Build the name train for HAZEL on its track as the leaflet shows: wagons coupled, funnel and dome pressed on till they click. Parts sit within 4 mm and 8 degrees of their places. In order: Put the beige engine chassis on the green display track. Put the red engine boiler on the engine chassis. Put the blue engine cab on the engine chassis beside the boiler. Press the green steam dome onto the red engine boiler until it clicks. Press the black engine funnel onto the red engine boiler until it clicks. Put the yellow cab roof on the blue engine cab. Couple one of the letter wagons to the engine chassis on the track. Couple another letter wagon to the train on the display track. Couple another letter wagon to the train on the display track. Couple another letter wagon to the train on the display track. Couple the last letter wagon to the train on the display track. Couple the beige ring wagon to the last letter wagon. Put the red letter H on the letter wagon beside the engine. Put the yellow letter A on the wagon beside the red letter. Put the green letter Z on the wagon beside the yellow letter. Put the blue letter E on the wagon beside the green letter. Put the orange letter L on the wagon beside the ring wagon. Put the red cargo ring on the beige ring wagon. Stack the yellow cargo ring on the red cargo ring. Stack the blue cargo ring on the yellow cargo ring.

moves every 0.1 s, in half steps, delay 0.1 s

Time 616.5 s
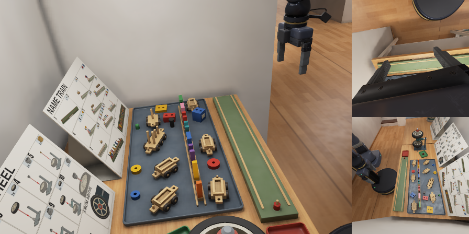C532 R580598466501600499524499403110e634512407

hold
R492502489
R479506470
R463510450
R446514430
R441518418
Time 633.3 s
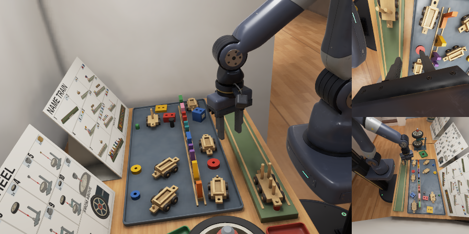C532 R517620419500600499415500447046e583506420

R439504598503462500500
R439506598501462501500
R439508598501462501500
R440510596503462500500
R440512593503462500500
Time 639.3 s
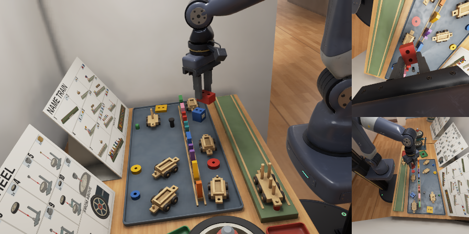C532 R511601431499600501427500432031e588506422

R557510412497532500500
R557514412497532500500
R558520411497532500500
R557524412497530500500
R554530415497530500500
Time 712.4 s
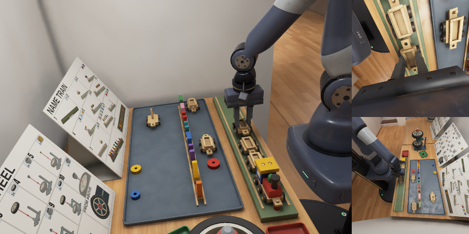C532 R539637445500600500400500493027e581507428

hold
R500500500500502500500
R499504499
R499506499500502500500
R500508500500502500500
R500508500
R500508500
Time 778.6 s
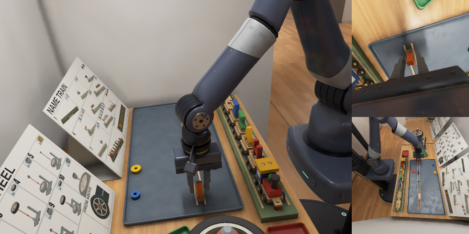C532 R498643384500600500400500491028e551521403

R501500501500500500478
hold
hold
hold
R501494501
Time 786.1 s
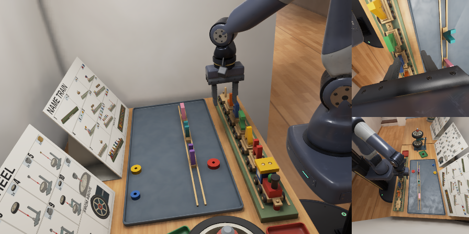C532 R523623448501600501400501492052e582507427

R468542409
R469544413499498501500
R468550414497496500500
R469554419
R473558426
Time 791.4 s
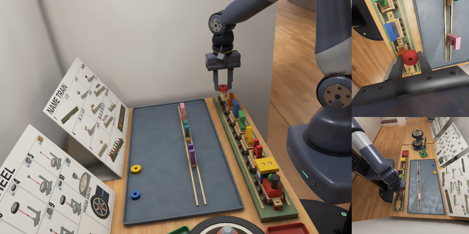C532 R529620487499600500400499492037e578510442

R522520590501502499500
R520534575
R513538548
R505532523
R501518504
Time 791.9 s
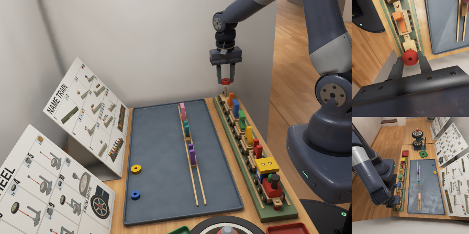C532 R534627506500600500400500492037e574515454

hold
hold
hold
R499500499
hold
R497500497
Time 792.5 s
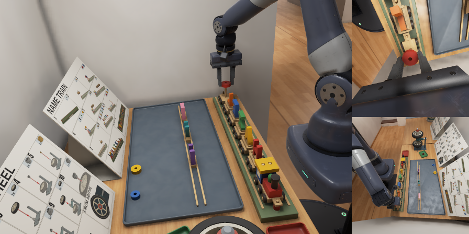C532 R534629506500600500400500492037e574515454

hold
hold
hold
R500504500
R500508500
R500508500
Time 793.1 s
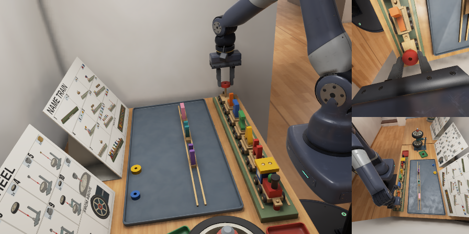C532 R534630506500600500400500492037e573516455

R500508500
R501512499
R501514499
R501522499
R500524500
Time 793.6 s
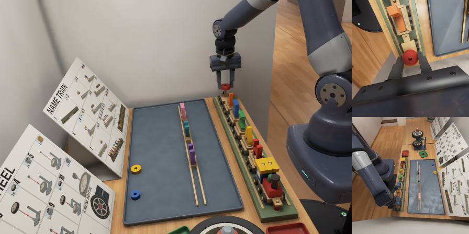C532 R534633506500600500400500492037e572517457

R500524500
R500524500
R500524500
R501524499
R501518499
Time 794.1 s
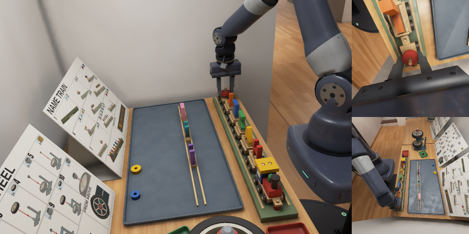C532 R534639506500600500400500492037e569520460

R500510500
hold
hold
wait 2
R501500499500500500510
hold
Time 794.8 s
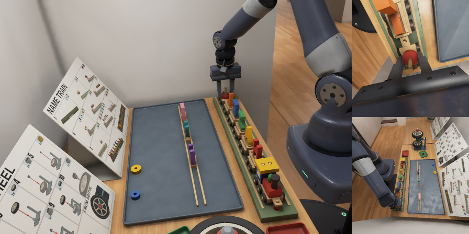C532 R534641506500600500400500492037e569520461

hold
hold
R499488499
R499468499
R493442493500498500500
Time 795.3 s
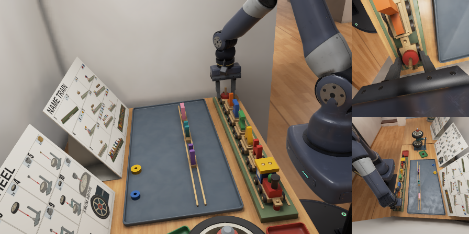C532 R534638506500600500400500492047e570519459

R485422481500494500500
R465426461500484500500
R446452438500470500500
R432476424500460500500
R428492422500458500500
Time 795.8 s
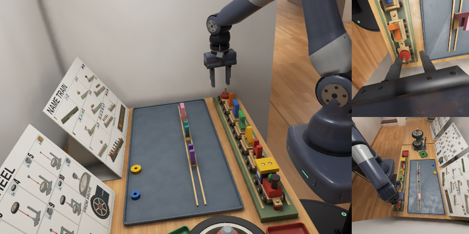C532 R524624496500600501403500476047e571514447

R427500421500458500500
R427506418500456500500
R427510418499456501500
R428512422497458500500
R427516421500458500500
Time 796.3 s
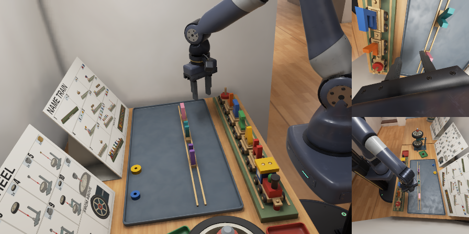C532 R503625473500600500423501437047e562515441

R427518421500456500500
R427520421499456501500
R429520424499458501500
R428522422499458501500
R429522424499456501500
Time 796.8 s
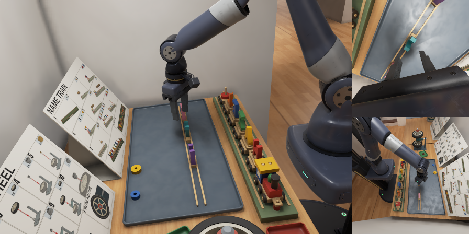C532 R485630454500600501450501413047e549522434

R428524422499456501500
R431526422500458500500
R431528422500458500500
R431528425500458503500
R434530428499460501500
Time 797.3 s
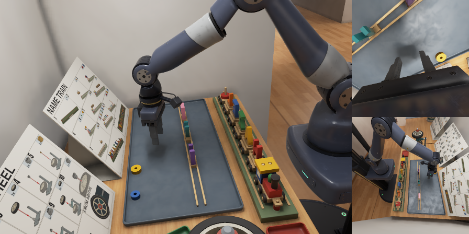C532 R465638433501600500488501401047e534533425

R436532431499466501500
R450528445499476501500
R467522463500488503500
R483514480
R495506491500500500500
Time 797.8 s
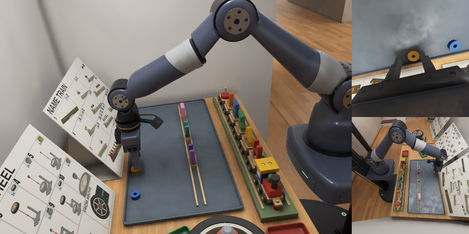C532 R452645418500600500511500401047e525544419

hold
R501498501
hold
hold
hold
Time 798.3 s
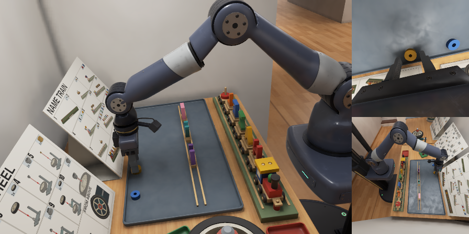C532 R451646417500600500511500401047e525544419

R503496503
R506496503
hold
R501498501
hold
R501500501
R500510500
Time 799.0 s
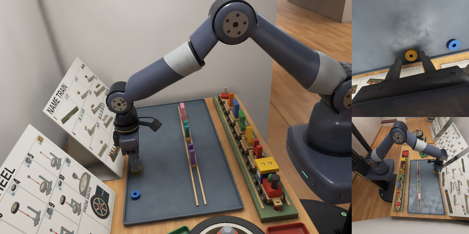C532 R452646418500600500511500401047e525544419

R497520497
R497524497
R500520500
R501510501
hold
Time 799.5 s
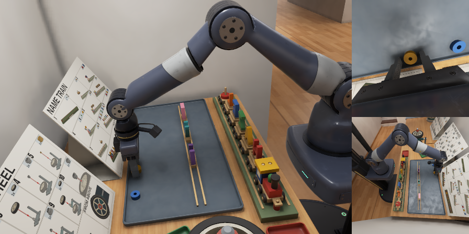C532 R451651417500600500511500401047e523547419

hold
R501500501500500500475
hold
hold
hold
hold
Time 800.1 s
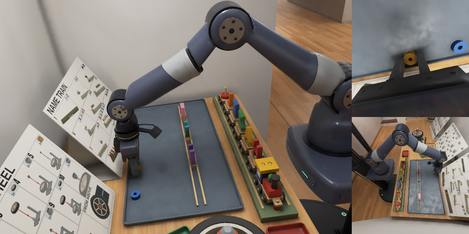C532 R451651418500600500511500401031e523547419

hold
R504488502
R507468504
R519450520
R541444546
R562448568
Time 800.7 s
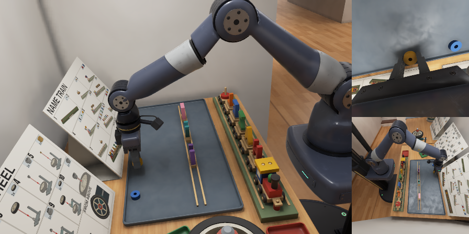C532 R457641424500600500511500401031e528539421

R572456575
R576462579500502500500
R575468581
R576472582
R577476581
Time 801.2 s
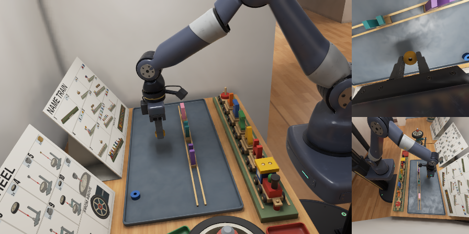C532 R475633443499600500510500401031e544525431

R577478581
R576478582501502499500
R575480581
R577482581
R577484581
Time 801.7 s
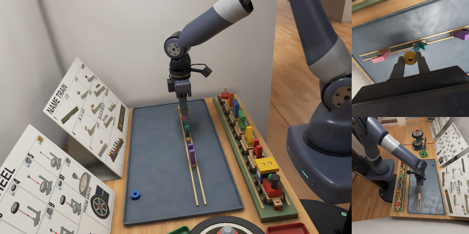C532 R496627465499600500510500400031e558517439

R579486582501502499500
R579490582
R577490584
R577492584
R576496582
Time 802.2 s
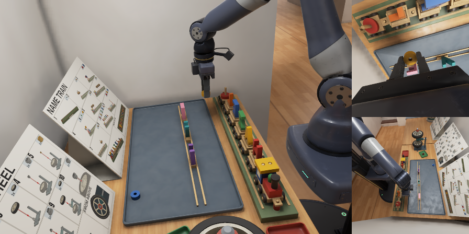C532 R517624487499600500509500400031e569514445

R577502581501502499500
R571508576
R559514565
R539520543
R519518520
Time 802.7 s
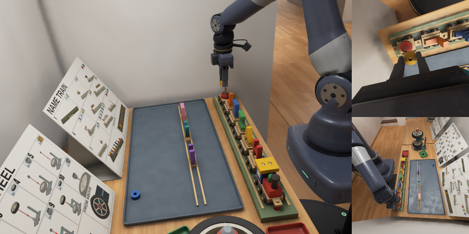C532 R534628506500600500508500400031e574515453

R508510506
R501502501
R500500500
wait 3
R499500499
R497500497
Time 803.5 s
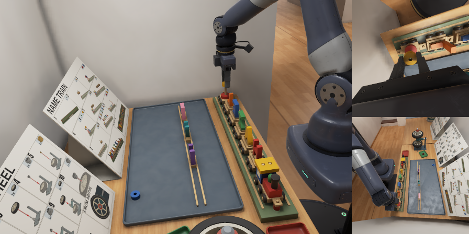C532 R534629506500600500508500400031e574515454

hold
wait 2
R500500500
R500504500500502500500
R500508500
R501510499
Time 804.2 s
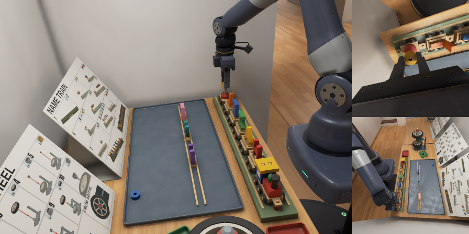C532 R534630506500600500507500400031e573516455

R501510499
R501514499
R501518499
R500522500
R500524500
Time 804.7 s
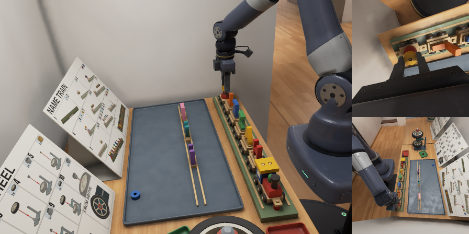C532 R534634506500600500507500400031e572517457

R500524500
R500518500
R501510499
hold
hold
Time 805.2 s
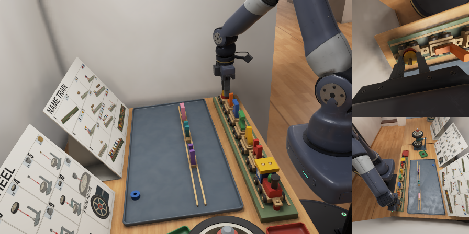C532 R534638506500600500507500400031e570519459

hold
R500500500500500500510
hold
hold
hold
R501486499
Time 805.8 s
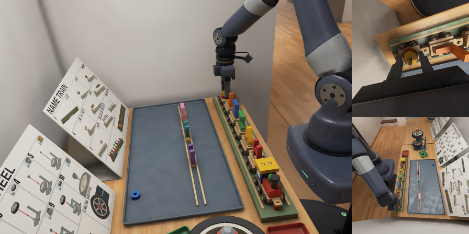C532 R534638506500600500507500400041e570519459

R501464499
R492446486
R477438464
R459448440
R447472421500498500500
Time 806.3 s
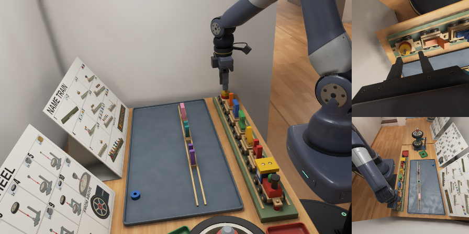C532 R529626499500600501507501400041e573514450

R440492411
R437502408
R435506410
R438508410499498501500
R437510408
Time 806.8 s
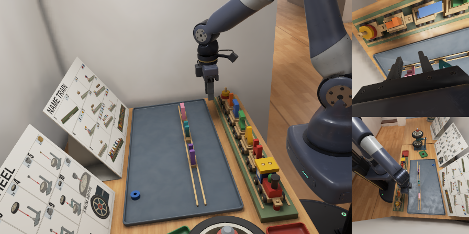C532 R512626475500600501508501400041e568513440

R437512408
R437514408
R437514408
R437514411499498501500
R437516411
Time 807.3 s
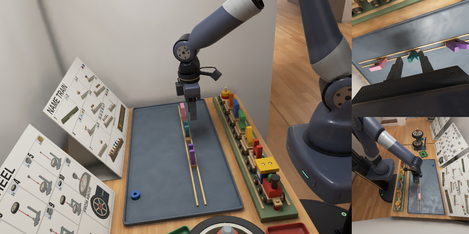C532 R495630450500600501509501400041e557516432

R438516410
R440518411
R438518410499498501500
R437518411
R437520411
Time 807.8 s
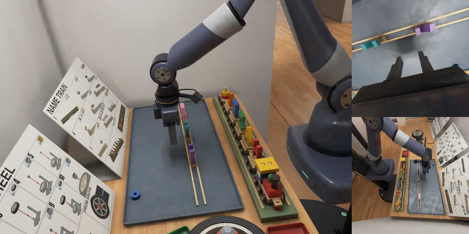C532 R478634426500600501510501401041e545523423

R438522410
R438522410497498500500
R440522411
R442524414
R445524420
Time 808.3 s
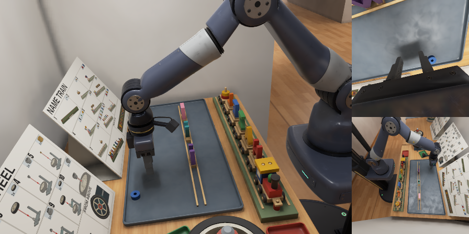C532 R460642400501600500511500401041e532536411

R453522434
R470520454
R485512476
R495504491
hold
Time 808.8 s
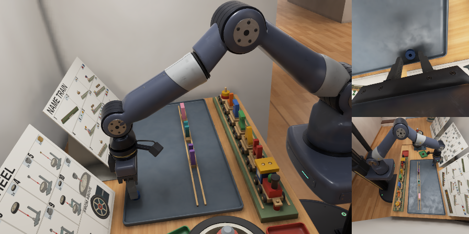C532 R453646391500600500511500401041e526545405

hold
hold
hold
R501498504
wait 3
R504510502
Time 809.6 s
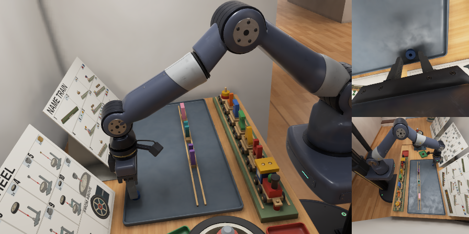C532 R453646391500600500511500401041e526545406

R504520502
R503524500
R503520500
hold
R501502501
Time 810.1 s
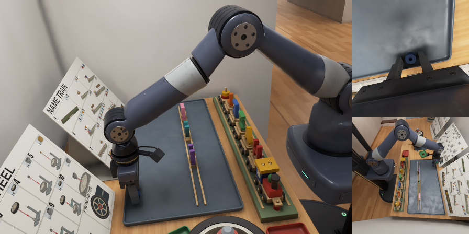C532 R454651391500600500511500401041e524547405

hold
R501498501500500500475
hold
hold
hold
hold
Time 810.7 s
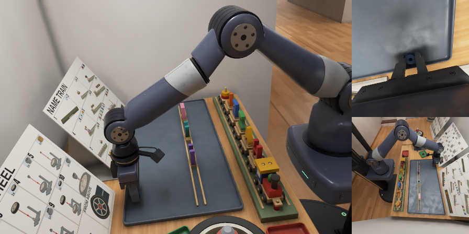C532 R454651391500600500511500401025e524547405

hold
R503488503
R506468506
R518452524
R537448553
R552452575
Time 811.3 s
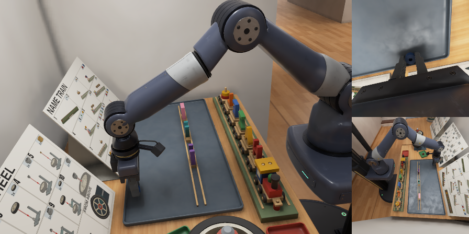C532 R456644395500600500511500401025e529539409

R558460583
R560466586
R562472588500502500500
R563474589
R562478588
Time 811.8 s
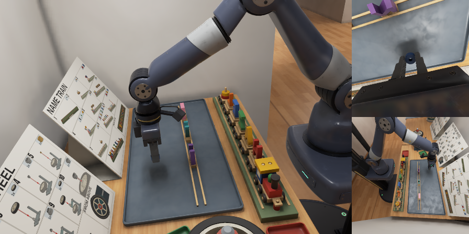C532 R472634417499600499510499401025e543525420

R560480589
R562480590501502499500
R563480589
R562482588
R563484589
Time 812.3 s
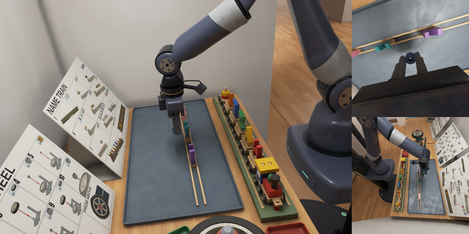C532 R490629443500600499510499400025e555517430

R562486588
R563488589503502500500
R563488592
R562490590501502499500
R563492589
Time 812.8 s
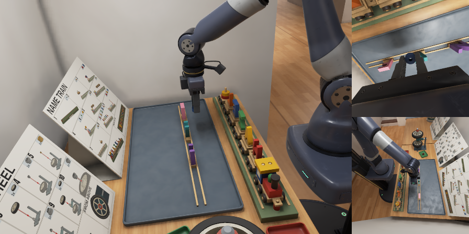C532 R505626465499600500509500400025e566513438

R562492590
R562492590
R563496589
R563500589501502499500
R560504589
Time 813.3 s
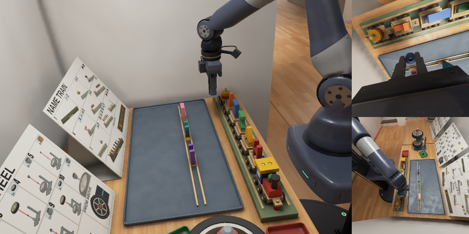C532 R522624489499600499508499400025e572513446

R556508585
R545516565
R529520542
R515518522
R505510509
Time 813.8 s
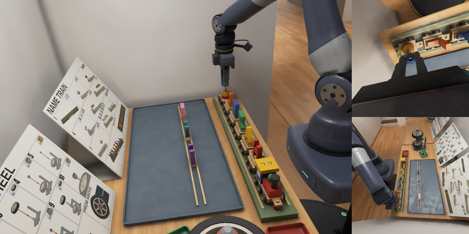C532 R534628506500600500507500400025e574515454

hold
hold
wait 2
R500498497
R499498496
hold
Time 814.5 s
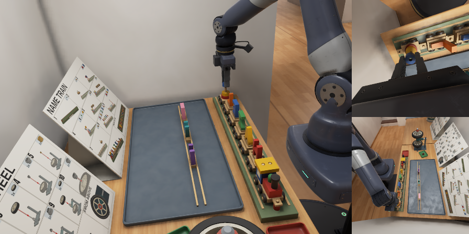C532 R534629506500600500507500400025e574515454

hold
hold
R501502499
R501506499500502500500
R501508499
R501508499
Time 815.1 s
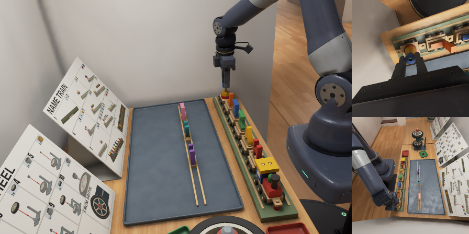C532 R534630506500600500507500400025e573516455

R500510500
R500512500
R500512500
R501510499
R501510499
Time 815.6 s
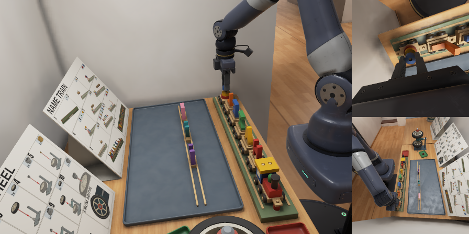C532 R534633506500600500507500400025e572517456

R500510500
R500510500
R500510500
R501508499
hold
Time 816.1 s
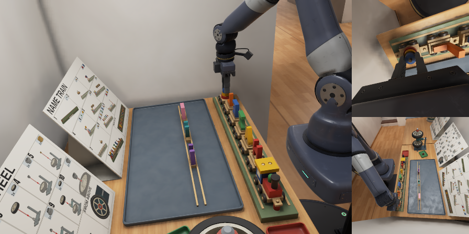C532 R534635506500600500507500400025e571518458

hold
R500500500
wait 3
R501500499500500500510
hold
hold
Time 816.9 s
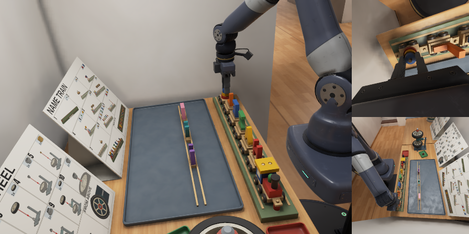C532 R534635506500600500507500400035e571518458

R500498500
R500490500
R500472500
R504450499501500501535
R513420499
